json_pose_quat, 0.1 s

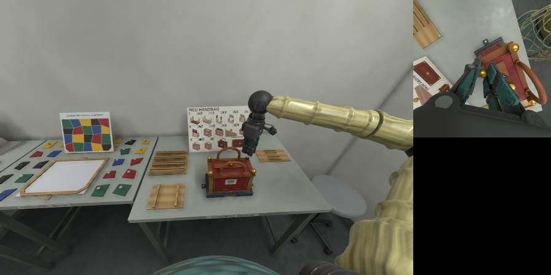R 551 -341 216, -1 0 -100, -54 84 0, 17. Base. Camera 134 -23 646, 78 -21 -59, -26 -97 0
{"arm": {"position": [0.551, -0.341, 0.216], "rotation": [0.003, 0.283, -0.959, -0.002], "gripper": 0.017}, "base": [0.000, 0.000, 0.000]}

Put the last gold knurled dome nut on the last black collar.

{"arm": {"position": [0.553, -0.344, 0.200], "rotation": [0.001, 0.283, -0.959, 0.004], "gripper": 0.000}, "base": [0.000, 0.000, 0.001]}
